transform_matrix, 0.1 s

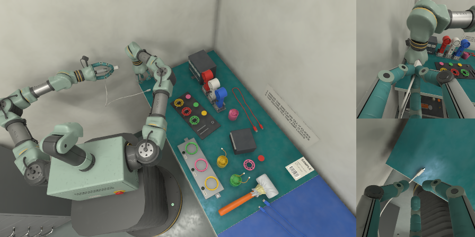R 631 -193 118, 0 0 -100, -93 -37 0, 27, tips 0 -22 147, 18 11 146, -19 11 147. L 582 -50 308, 36 -89 -29, -66 -46 60, 2, tips 0 6 146, 7 -5 147, -10 -7 146. Base. Camera -231 -355 1116, 47 -1 -88, -17 -98 -8
right matrix: 0.371 -0.929 -0.002 0.631 -0.928 -0.371 0.004 -0.193 -0.004 0.000 -1.000 0.118; gripper: 0.027; thumb: 0.000 -0.022 0.147; index: 0.018 0.011 0.146; middle: -0.019 0.011 0.147
left matrix: 0.661 -0.659 0.358 0.582 0.024 -0.458 -0.889 -0.050 0.750 0.596 -0.287 0.308; gripper: 0.002; thumb: 0.000 0.006 0.146; index: 0.007 -0.005 0.147; middle: -0.010 -0.007 0.146
base: 0.000 0.000 0.000

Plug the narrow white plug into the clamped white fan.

right matrix: 0.497 -0.868 -0.009 0.623 -0.866 -0.496 0.064 -0.202 -0.060 -0.024 -0.998 0.087
left matrix: 0.662 -0.659 0.358 0.583 0.025 -0.458 -0.889 -0.050 0.749 0.597 -0.286 0.307; gripper: 0.000; thumb: 0.000 0.000 0.143; index: -0.001 0.000 0.142; middle: -0.004 -0.002 0.143
